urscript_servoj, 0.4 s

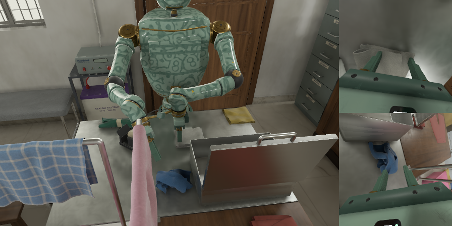R joints 67 14 -43 63 69 -70 -51, 726 -94 126, 57 41 -71, 78 0 62, 43. L joints 74 9 -83 83 99 -109 17, 481 0 17, 2 1 -100, -100 -1 -2, 72. Torso joints 291. Base. Camera 1332 -43 769, -81 0 -59, 2 100 -3
servoj([1.1768, 0.2528, -0.7522, 1.0983, 1.2020, -1.2268, -0.8874]) # right
rq_move(156) # right
servoj([1.2945, 0.1629, -1.4494, 1.4448, 1.7242, -1.9000, 0.3046]) # left
rq_move(89) # left
set_torso([0.291])
set_base([0.000, 0.000, 0.0000])

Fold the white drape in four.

servoj([1.1771, 0.2524, -0.7519, 1.0970, 1.2027, -1.2261, -0.8888]) # right
servoj([1.2996, 0.0379, -1.4555, 1.3237, 1.7059, -1.8869, 0.3048]) # left
set_base([0.000, 0.000, -0.0003])
